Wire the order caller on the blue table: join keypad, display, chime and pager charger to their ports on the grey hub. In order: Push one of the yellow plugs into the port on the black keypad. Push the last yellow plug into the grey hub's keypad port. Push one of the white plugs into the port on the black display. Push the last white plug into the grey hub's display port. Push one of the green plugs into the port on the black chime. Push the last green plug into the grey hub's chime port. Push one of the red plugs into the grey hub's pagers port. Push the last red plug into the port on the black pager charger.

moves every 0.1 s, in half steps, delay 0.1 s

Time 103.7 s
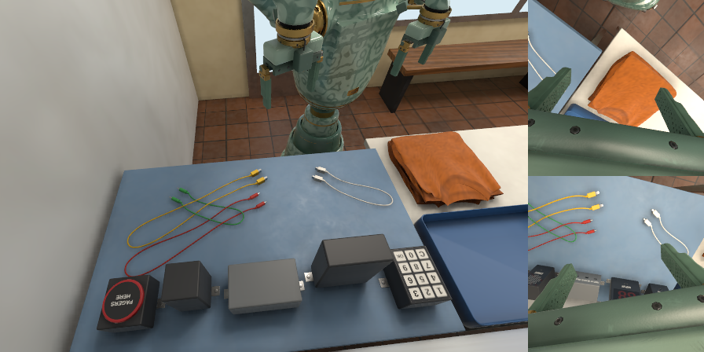C553 R511588374500600500586500551110e473534435 L606603430500600501586500550110e667547467

hold
B500498499
B501493498
R498500500 B502486497
L496500498 B503479495
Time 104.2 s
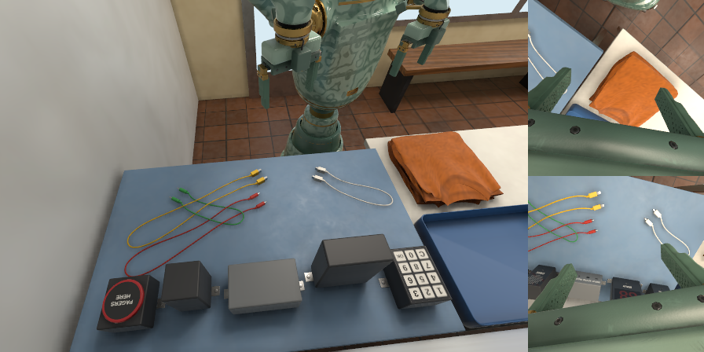C553 R510588374499600500586500551110e471534434 L604603429499600500587500550110e666547466

B504472492
B504466490
B505461490
B506457489
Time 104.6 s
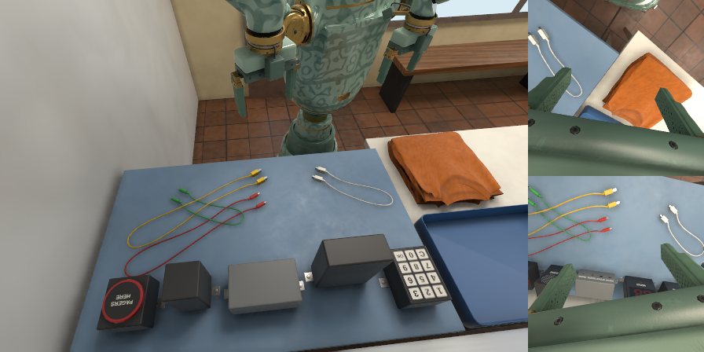C553 R495588367500600500587500549110e460534429 L591603419499600501588500548110e656547457

B506454487
B506450486
B506448486
B507446486
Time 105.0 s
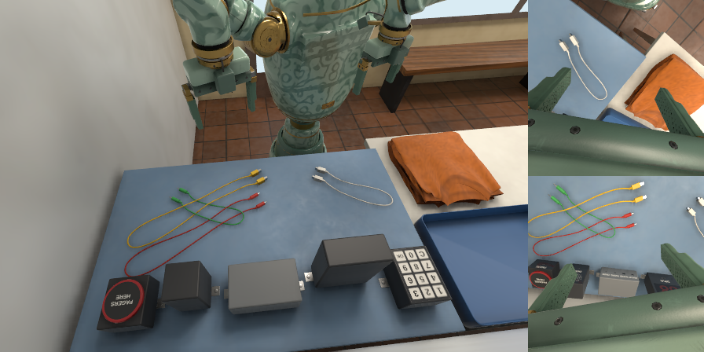C553 R473588357500600500589500545110e441534421 L571603406500600501590500544110e637547441

B507446486
B506447486
B506448486
B506451486
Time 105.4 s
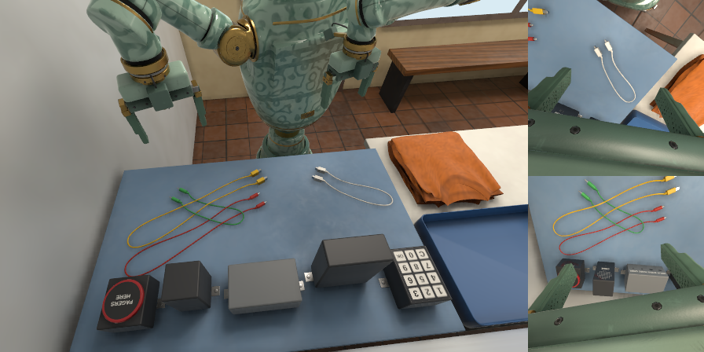C553 R447588347500600501591500541110e418534412 L547604391500600501592500540110e615547424

B506455487
B506459489
B505464491
B504470492
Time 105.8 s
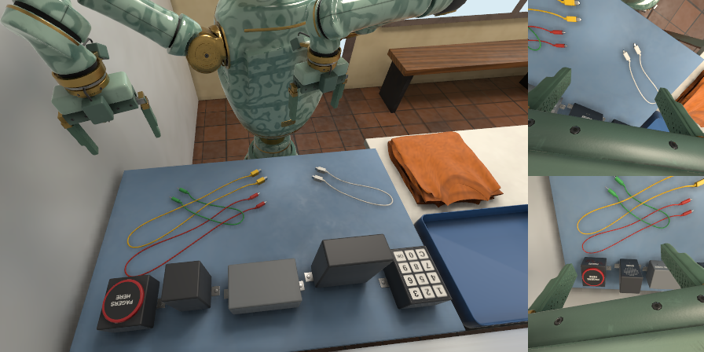C553 R425588339500600501593500538110e398534406 L527603380500600501593500537110e595547410

B503476493
B502482495
B501489497
hold
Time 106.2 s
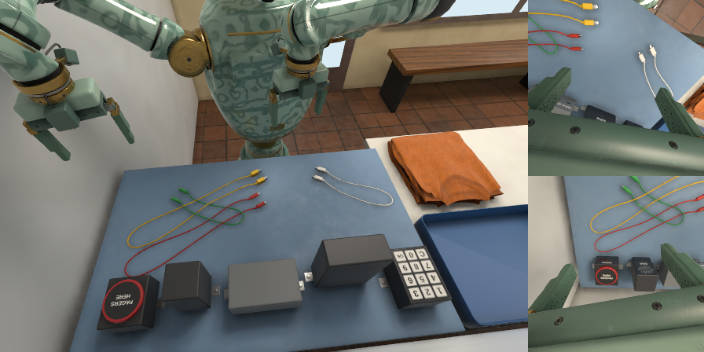C553 R414588336500600501593500536110e387534403 L517603375500600501594500535110e584547402

hold
hold
L500500502
L492502502502498504500
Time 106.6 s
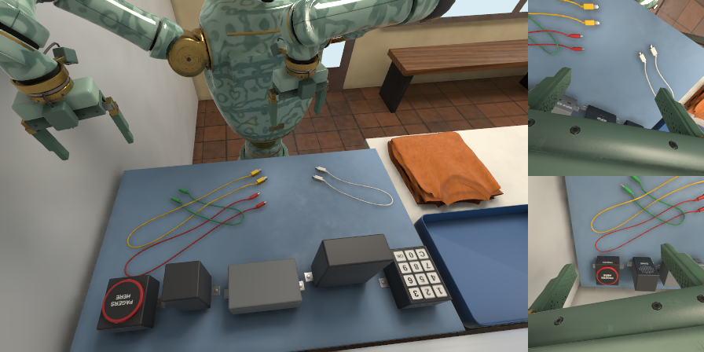C553 R415588336500600500593500536110e386534402 L517603375500600501594500535110e584547402

L482502505504496510500
L474504511505494516500e504510496
L463506514509490522500e506516494
L451504518513486529500e512528491
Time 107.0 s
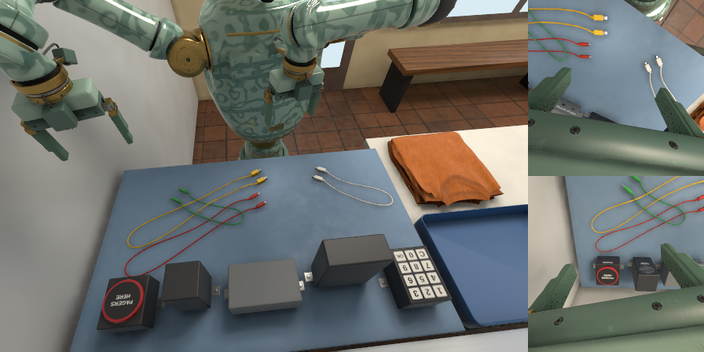C553 R414588336500600501593500536110e386534402 L512604377491599504592507539110e584549401

L441500521517482535500e513534489
L433492525522478541500e517540489
L425482529528472547500e515548487
L421470531536466550500e517550489
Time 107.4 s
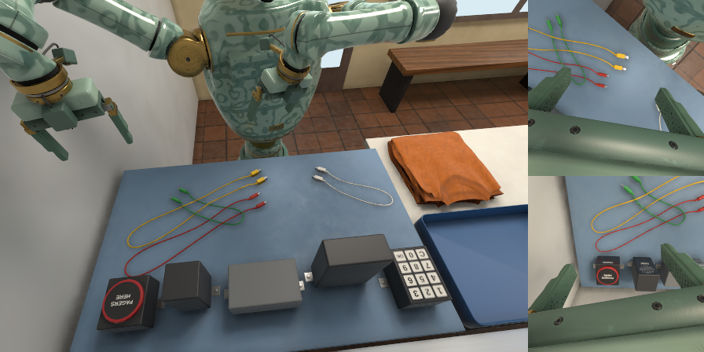C553 R414588336500600500593500536110e386534402 L498603381462592514580524555110e586556398

L421454529546462554500e519560489
L421436525556458558500e520566491
L429418515563456561500e518572493
L444402500575454561500e520576497
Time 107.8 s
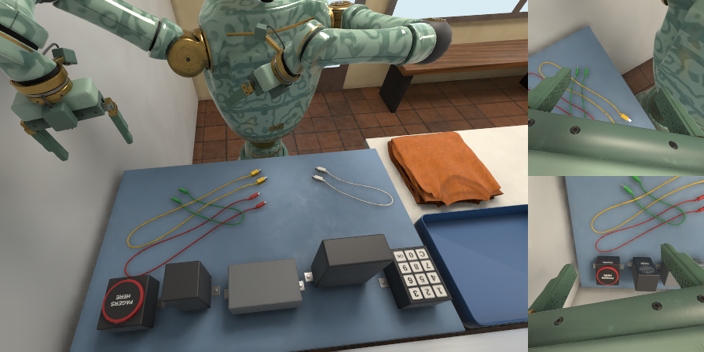C553 R414588336500600501593500536110e386534402 L481592387425561526548524584110e590568396

L461390482587454562500e516582499
L482384459599454564500e516588503
L509388436607458565500e516590509
L534400413615462565500
